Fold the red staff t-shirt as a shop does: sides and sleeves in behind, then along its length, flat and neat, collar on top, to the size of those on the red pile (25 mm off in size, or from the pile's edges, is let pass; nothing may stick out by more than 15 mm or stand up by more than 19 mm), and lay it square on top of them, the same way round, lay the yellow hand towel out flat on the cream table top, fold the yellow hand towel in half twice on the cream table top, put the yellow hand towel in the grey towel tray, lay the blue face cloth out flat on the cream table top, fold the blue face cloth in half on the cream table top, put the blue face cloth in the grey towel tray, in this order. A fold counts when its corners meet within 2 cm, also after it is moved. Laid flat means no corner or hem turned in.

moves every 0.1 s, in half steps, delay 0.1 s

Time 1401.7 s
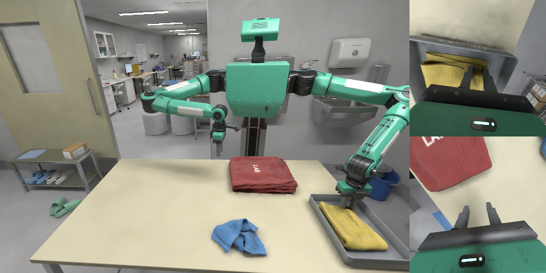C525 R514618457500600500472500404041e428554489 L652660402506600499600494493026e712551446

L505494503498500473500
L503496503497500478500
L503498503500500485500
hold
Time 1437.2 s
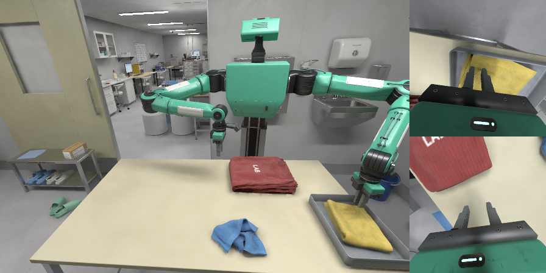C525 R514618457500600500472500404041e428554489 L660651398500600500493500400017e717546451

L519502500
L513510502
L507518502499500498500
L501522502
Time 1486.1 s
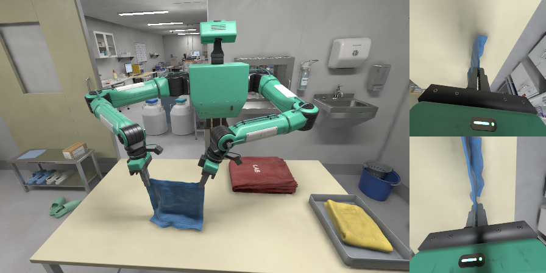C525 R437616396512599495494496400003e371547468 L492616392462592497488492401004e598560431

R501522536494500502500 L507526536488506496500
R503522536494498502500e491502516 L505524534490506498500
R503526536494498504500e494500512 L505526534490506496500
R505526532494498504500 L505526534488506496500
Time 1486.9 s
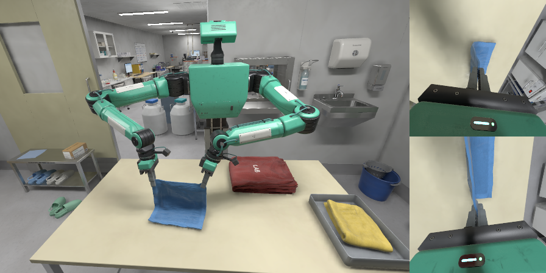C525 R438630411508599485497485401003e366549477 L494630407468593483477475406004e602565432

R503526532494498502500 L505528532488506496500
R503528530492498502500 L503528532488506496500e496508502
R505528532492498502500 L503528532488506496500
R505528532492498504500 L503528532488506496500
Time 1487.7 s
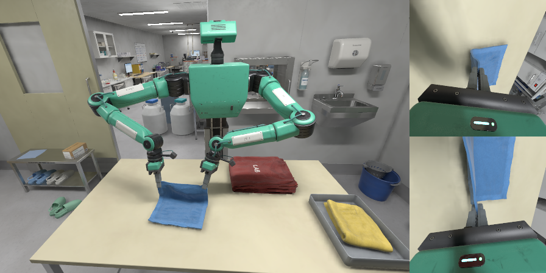C525 R439642424504597476499476403003e364553482 L495642419471591470467461414004e601570434

R503526532494498504500 L503528534490506496500
R505526530492498502500 L505528532490506496500
R505528532492498502500 L505528532488506496500
R505528532494498502500 L505528530488504496500
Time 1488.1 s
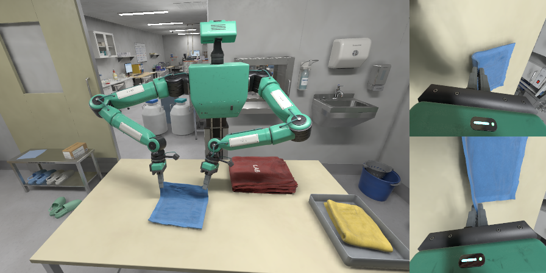C525 R440649430503596472502472404003e364556484 L495649426473589464462456419004e599575435

R505528530494500502500 L505530530490504496500
R505526528496500502500 L503528528492504496500
R503524526 L503526528494504498500e490516506
R503522524498498502500 L503522524e494512504
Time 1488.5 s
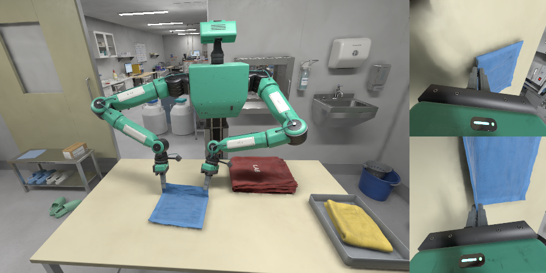C525 R440656437501595469503469405003e364560486 L495656433474587458458451424004e596581437

R503520522e502506496 L503520522
R503518520498500500500 L503518518498500500500
R503514514 L503516516
R502512512 L504512512498502498500
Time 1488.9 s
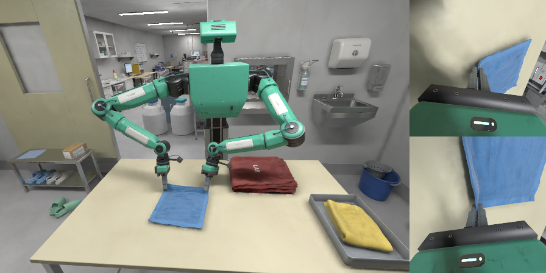C525 R440660441501595468503468405003e365561486 L496660437474587458457450424004e596583438

R502508510 L504508510
R502504508 L502504506
R502502504 L502502504
L502500504
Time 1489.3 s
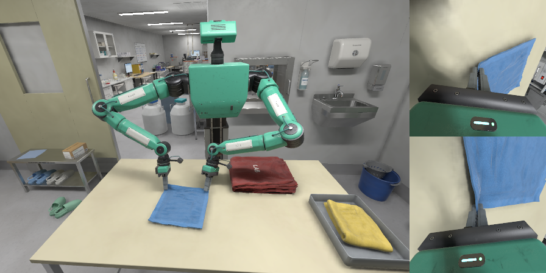C525 R440662442501595468503468405003e365563486 L496662438475587457456450425004e595585439

hold
R502496502498500500500 L500498502498500500500
hold
hold
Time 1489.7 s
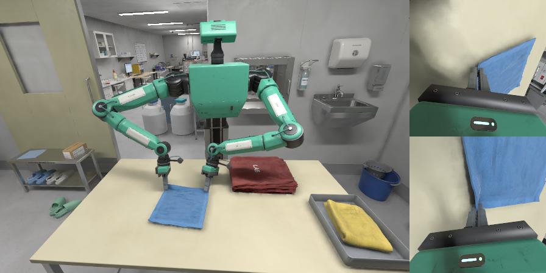C525 R441662442501595467503467406003e365563486 L496662438475587457456450425004e595585439

hold
hold
L502498500
hold
L502498500
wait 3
R500500506508500502511 L504500506510500496510
R500500510514500503517 L506500508520500489516
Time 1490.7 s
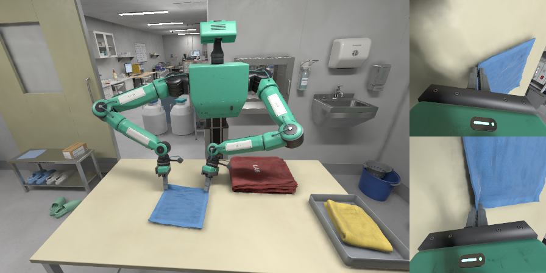C525 R440662443501595468503468405003e365563486 L496662438475587458456451425004e595585439

R502498510516500501500 L506500508525500485500
R502500510518500501506 L506500508527500485506
R502500510520500501500 L506500510527500485500
R502502512520500501500 L506502512527500485500
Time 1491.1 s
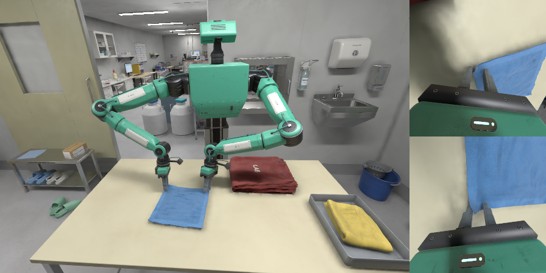C525 R440662444500598481503481402026e366562484 L497663440485596475452471417026e592582437

R501504514520500501500 L508504512527500485500
R501504514520500501500 L508502512527500485500
R501500516516500501500 L509500514520500489500
R501498518510500502500 L509498516514500491500
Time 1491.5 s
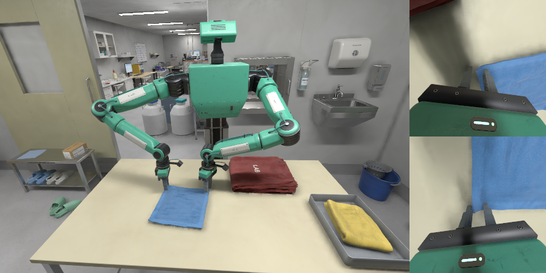C525 R440663447500600496503496400026e367562481 L498663442497600495450494414026e588580436

R501496520506500502500 L511496518508500494500
R501496520 L511496518e504496498
R499494518 L509496514e506494498
R499490514 L508490512e506494498
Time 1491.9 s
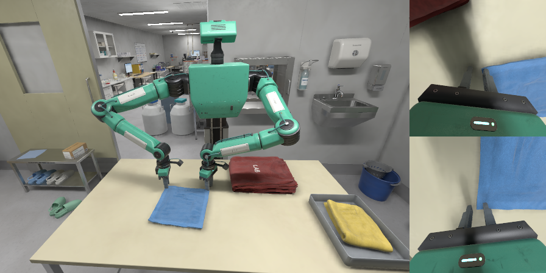C525 R440663451499600500503500400026e367562481 L500663445500600500449500414026e588579436

R502474510 L506474510e506488494
R502458506500500500505 L504458506500500500505
R500442504 L502442502
R502432502500500500509e487468514 L502432500500500500508
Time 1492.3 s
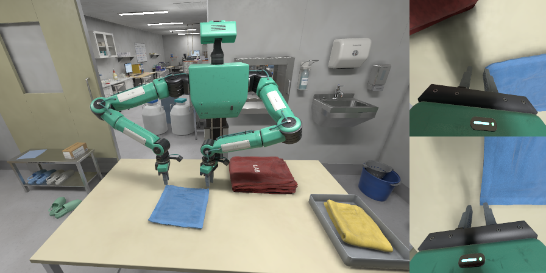C525 R440656452500600500503500400031e365559483 L501656447500600500449500414031e589577434

R502434500e490468510 L502434500
R502446498 L500446500
R500468500 L500468500
hold
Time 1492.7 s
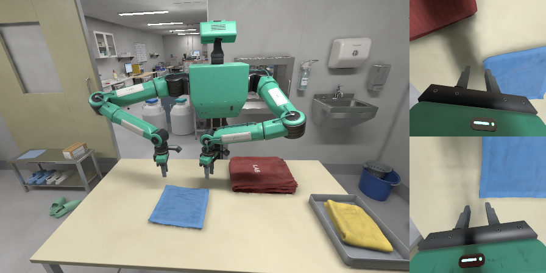C525 R440644452500600500503500400036e363553486 L501644446500600500450500414036e591570432

hold
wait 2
L500500500
L498504498
L494512492
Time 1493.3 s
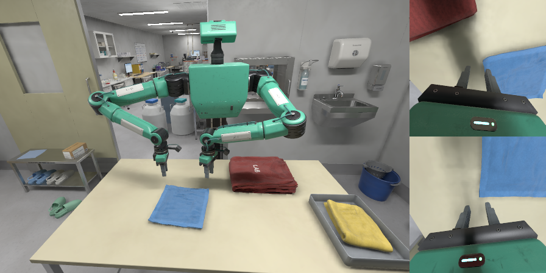C525 R440643452500600500503500400036e362553487 L501643446500600500449500414036e590569432

L490518488
L491522486
L491524486500500500497
L491526486
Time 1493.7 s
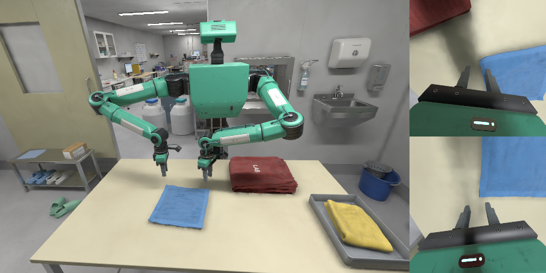C525 R440643452500600500503500400036e362553487 L499647443500600500449500414036e588571432

L490530488
L494532492
L498532494
L500532498
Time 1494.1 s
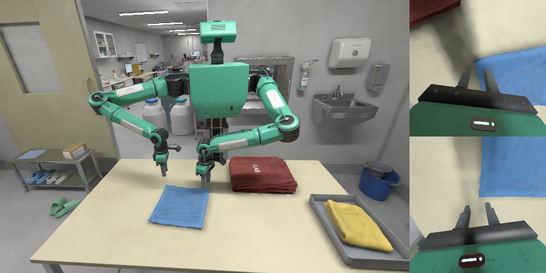C525 R440643452500600500503500400036e362553487 L496654440500600500450500414033e586575433

L504532504500500502497
L512528510
L519524517e510508504
L521514519
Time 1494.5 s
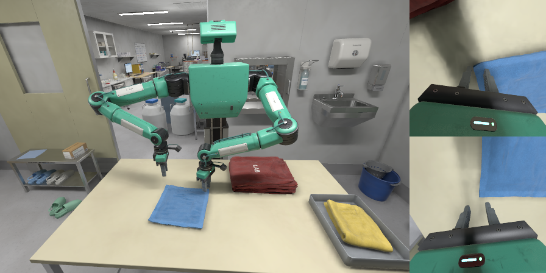C525 R440643452500600500503500400036e362553487 L497661441500600501450500414030e586579435

L521506517
L517502515
L512500510
hold
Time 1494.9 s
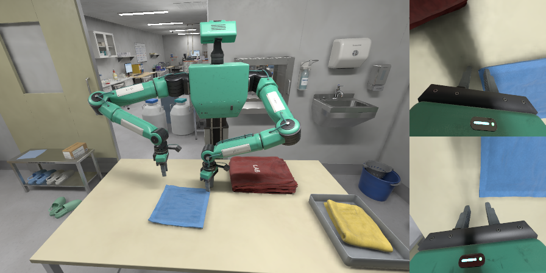C525 R440643452500600500503500400036e362553487 L501664444499600500450500414030e589579436

R502498502
hold
hold
hold
L502500502
hold
hold
hold
L502500502
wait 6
L502482502500496500500
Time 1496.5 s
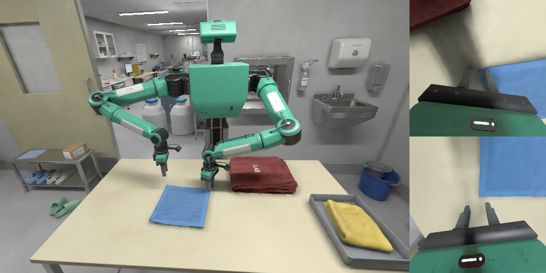C525 R440643452500600500503500400036e362553487 L502664445499600500450500414030e590579436

L502464500498494498505
L502450496498490498500
L502444488500484500505
L507446474500480500500
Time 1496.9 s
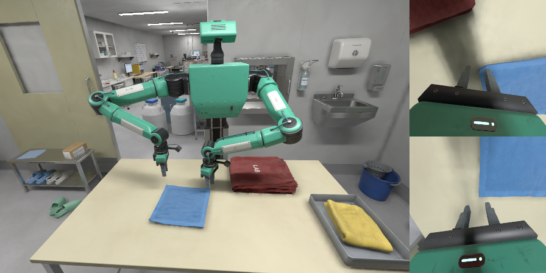C525 R440643452500600500503500400036e362553487 L502658444500600499454500411035e590576435

L509456462500482500500
L512466460500484500500
L509476468500488500500
L507486484500494500500
